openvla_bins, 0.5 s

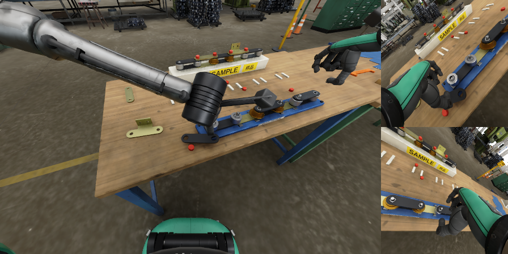R 412 -155 402, 0 63 78, 0 -78 63, 29, tips 16 16 107, 16 78 108, 6 43 74, -10 40 66, -21 39 59. L 63 -16 407, 14 56 81, -1 82 -57, 29, tips 16 -16 107, 16 -77 107, 6 -44 74, -10 -41 66, -22 -39 60. Base. Head 0 40. Camera 389, 0 -64 -77

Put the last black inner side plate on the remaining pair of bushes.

128 128 128 128 128 128 79 128 128 128 128 128 128 128 128 128 128 128 128 128 128 128 114 150 137 133 147 139 79 128 128 128 128 128 128 128 128 128 128 128 128 128 128 128 128 128 128 128 128
